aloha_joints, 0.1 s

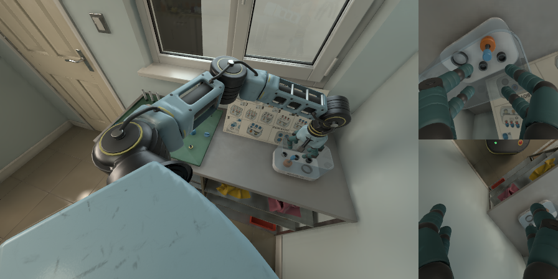R joints -40 134 58 107 -57 88 140, 432 -199 347, 0 0 -100, 0 100 0, 112, tips 19 -66 131, 19 66 131, -19 66 131, -19 -66 131. L joints 93 23 -104 76 -94 72 151, 586 102 146, 20 2 -98, -10 99 0, 42, tips 18 30 132, 19 -28 131, -19 -29 131, -19 28 131. Torso joints 764. Base. Head 54 52. Camera 99 60 617, 36 50 -79, 81 -59 0
[1.631, 0.399, -1.818, 1.330, -1.648, 1.259, 2.634, 0.38, 0.018, 0.030, 0.132, 0.019, -0.028, 0.131, -0.019, -0.029, 0.131, -0.019, 0.028, 0.131, -0.698, 2.336, 1.015, 1.859, -0.995, 1.543, 2.451, 1.00, 0.019, -0.066, 0.131, 0.019, 0.066, 0.131, -0.019, 0.066, 0.131, -0.019, -0.066, 0.131, 0.764, 0.000, 0.000, 0.000, 0.941, 0.907]

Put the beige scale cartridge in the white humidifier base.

[1.677, 0.542, -1.809, 1.500, -1.640, 1.274, 2.547, 0.42, 0.018, 0.032, 0.132, 0.019, -0.032, 0.131, -0.019, -0.032, 0.131, -0.019, 0.032, 0.131, -0.698, 2.337, 1.015, 1.859, -0.994, 1.542, 2.452, 1.00, 0.019, -0.066, 0.131, 0.019, 0.066, 0.131, -0.019, 0.066, 0.131, -0.019, -0.066, 0.131, 0.764, 0.000, 0.000, 0.000, 0.941, 0.907]
